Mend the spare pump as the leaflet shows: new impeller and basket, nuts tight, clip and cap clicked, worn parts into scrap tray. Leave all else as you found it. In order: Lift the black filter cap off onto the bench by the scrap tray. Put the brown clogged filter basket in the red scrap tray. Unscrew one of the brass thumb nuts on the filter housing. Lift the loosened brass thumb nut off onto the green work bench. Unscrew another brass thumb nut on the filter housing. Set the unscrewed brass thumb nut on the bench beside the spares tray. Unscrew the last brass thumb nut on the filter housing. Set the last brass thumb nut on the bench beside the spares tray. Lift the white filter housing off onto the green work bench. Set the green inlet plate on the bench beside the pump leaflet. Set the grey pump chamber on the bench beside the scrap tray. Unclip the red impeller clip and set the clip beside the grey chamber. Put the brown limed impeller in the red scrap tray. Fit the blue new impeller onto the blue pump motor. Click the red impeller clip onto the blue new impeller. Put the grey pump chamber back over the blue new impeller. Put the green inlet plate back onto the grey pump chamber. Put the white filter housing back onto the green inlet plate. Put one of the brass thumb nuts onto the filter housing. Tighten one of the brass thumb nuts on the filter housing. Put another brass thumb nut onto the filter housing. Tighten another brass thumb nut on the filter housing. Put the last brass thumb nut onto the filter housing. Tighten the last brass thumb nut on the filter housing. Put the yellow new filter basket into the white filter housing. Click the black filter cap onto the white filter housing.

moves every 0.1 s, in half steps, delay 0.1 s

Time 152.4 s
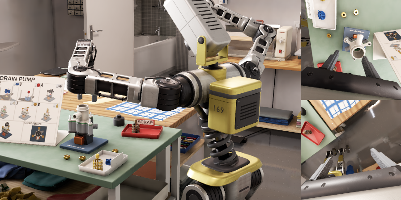C516 R564587762500600500574500567110e626564742 L434623690501600500414501551066e440585618

L481518511
hold
L500502500500498500500
L500500500500498500500
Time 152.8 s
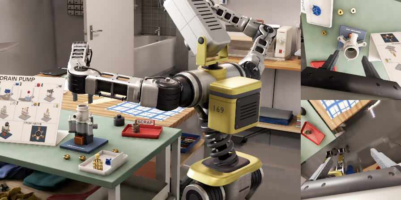C516 R564587762500600500574500567110e626564742 L430626692500600500412500547066e440586621

hold
L500502500
L500516500
L499528502
L499530502
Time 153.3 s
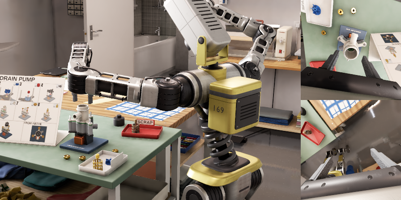C516 R565587762500600500574500567110e626564742 L430627692500600500411500546066e440586621

L500524500
L501514498
hold
L498500499
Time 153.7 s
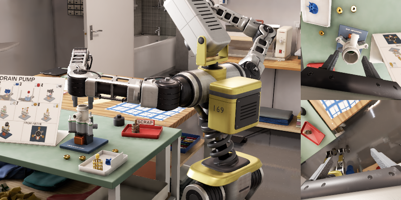C516 R564587762500600500574500567110e626564742 L430632692500600500411500546066e440589621

hold
L500500500500500500460
L500500500500500500460
L500500500500500500460
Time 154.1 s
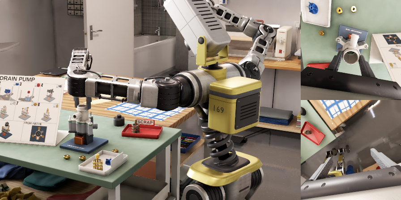C516 R564587762500600500574500567110e626564742 L430632692500600500411500546045e440589621

L500500500500500500490
L500496500500500500490
L500482500500500500490
L500464500
L500450500
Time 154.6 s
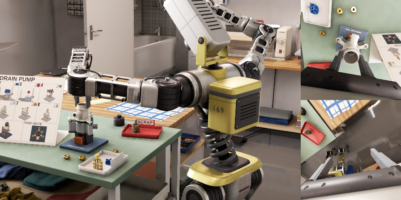C516 R564587762500600500574500567110e626564742 L430630692500600500411500546045e440588621

L502446501
L502464501
hold
hold
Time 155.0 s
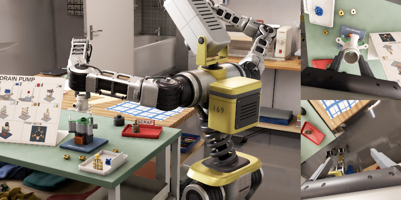C516 R565587762500600500574500567110e626564742 L430621692500600500411500546045e440584622

hold
B500500495
B500500481
R502500501 L501500503 B500500463
B500500451
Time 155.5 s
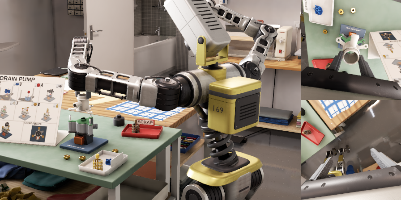C516 R567587762500600500576500566110e628564741 L431621695500600500412500548045e440584625

B500500449
B500500457
B500500474
hold
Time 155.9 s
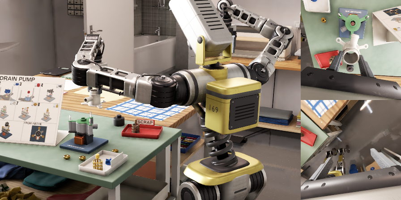C516 R586587760500600500584500554110e643564730 L442621713500600500420500560045e440584643

L497500496
R498500499
hold
hold
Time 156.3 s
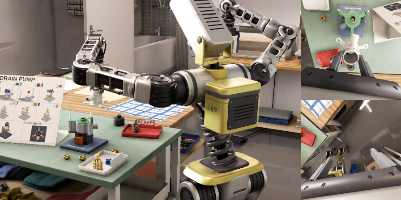C516 R587587760500600500585500553110e644564729 L442621714500600500421500561045e440584644

hold
hold
L497502523
L496506549
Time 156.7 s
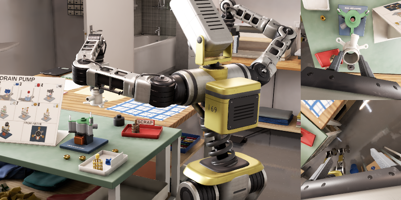C516 R587587760500600500585500553110e644564729 L443621714500600500421500561045e440584644

L494510575
L493514588
L492528581
L493544564
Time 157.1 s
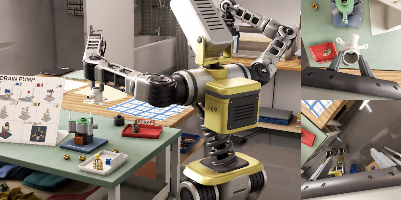C516 R588587760500600500585500553110e644564729 L441624731501600500421501561045e448583659

L496562536
L498578513
L497588501
L498590499
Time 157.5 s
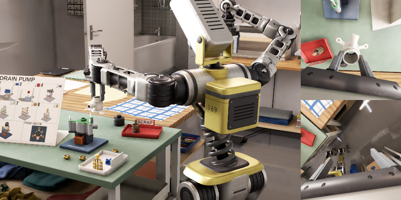C516 R588587760500600500585500553110e644564729 L441636738500600500421500561045e454589667

L500586500
L500576500
L500558500
L500540500
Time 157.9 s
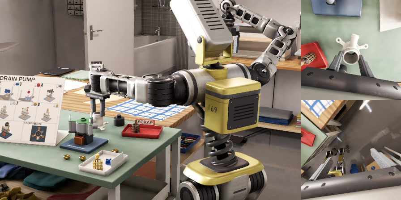C516 R587587760500600500585500553110e644564729 L440657738500600500421500561045e454598667

L500520500
L500506500
hold
hold
L500500500500500500516
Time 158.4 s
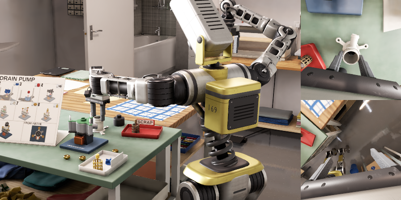C516 R588587760500600500585500553110e644564729 L440660738500600500421500561045e454601667

hold
hold
hold
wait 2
L500478500
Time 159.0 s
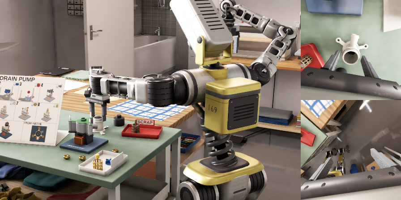C516 R588587760500600500585500553110e644564729 L440660738500600500421500561061e454601667

L500454500
L500434500
L501424498
L500418500
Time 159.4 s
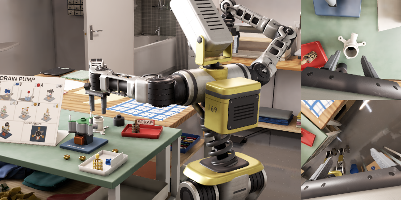C516 R588587760500600500585500553110e644564729 L440650738500600500421500561061e453597667

L500418500
L500420500
L500426496500500500485
L496438480500496500500
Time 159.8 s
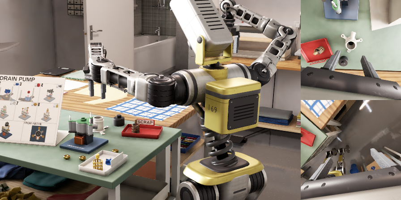C516 R588587760500600500585500553110e644564729 L440632738500600500421500561058e454588667

L491454460500492500500
L484484437500492500500
L482510420498492499500
L481524412498492499500
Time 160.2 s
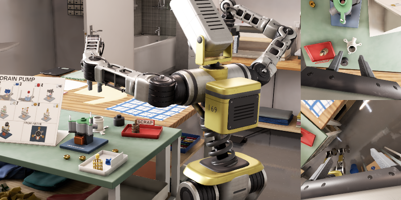C516 R588587760500600500585500553110e644564729 L438625727499600500418499557046e448584659

L481524411500492500500
L480524410500492500500
L480524410499492497500
L482524415499492497500
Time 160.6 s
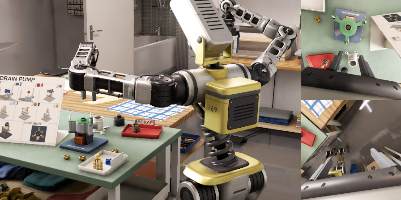C516 R588587760500600500585500553110e644564729 L434630708499600501415499552046e438588639

L484524423498492499500
L488524443498492499500
L492524462498494499500
L495518482500496500500
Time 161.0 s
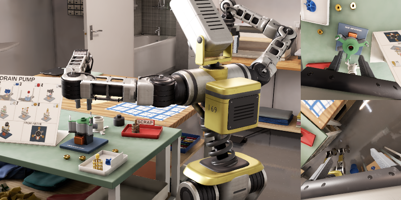C516 R588587760500600500585500553110e644564729 L431635693500600500412500547046e434591622

hold
hold
hold
L500522500
L499544502498500499500
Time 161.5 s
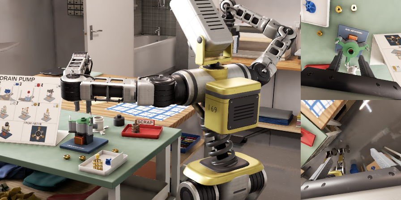C516 R588587760500600500585500553110e644564729 L430636692500600500411500546046e434592620

L499546502
L500536500
L501520498
L500506500
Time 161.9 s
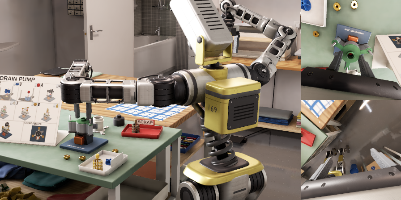C516 R587587760500600500585500553110e644564729 L430645692500600499411501546046e434595620

hold
hold
L500500500500500500460
L500500500500500500460
L500500500500500500466
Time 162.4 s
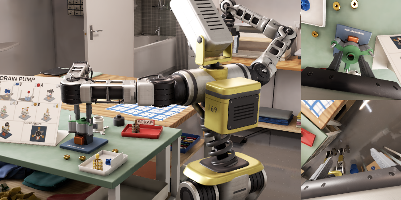C516 R588587760500600500585500553110e644564729 L430646692500600500411500546034e434595620

hold
L500492500
L500476500
L500460500
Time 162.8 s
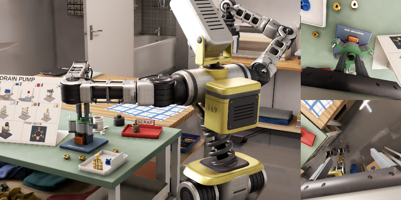C516 R587587760500600500585500553110e644564729 L430645692500600500411500546025e434595620

L500450500
L487448494e501476498
L466452483
L442470469
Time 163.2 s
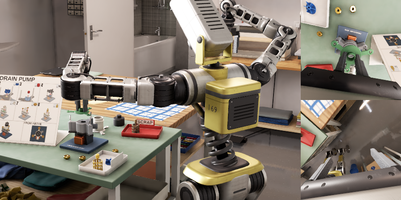C516 R588587760500600500585500553110e644564729 L428634691500600500411500546025e434591620

L421496457
L408512451
L405518449
L406520451
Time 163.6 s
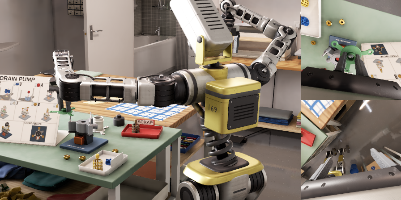C516 R587587760500600500585500553110e644564729 L411633681501600500411501546025e434591615

L408524452
L424542460
L451574474
L474598485
